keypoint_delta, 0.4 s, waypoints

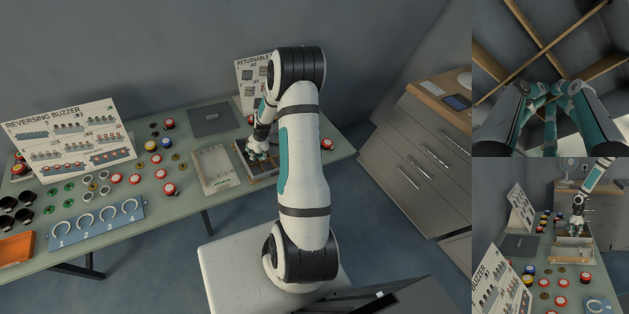R 101 854 612, -2 100 5, -93 0 -36, 15, tips 0 -16 146, 14 -6 145, 9 13 146, -9 13 146, -14 -5 146. Base. Camera 1687, 0 82 58, 100 0 0

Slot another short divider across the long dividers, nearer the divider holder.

R500500500515500505485500494t500493501i514497502m505506501r495506501l491498501
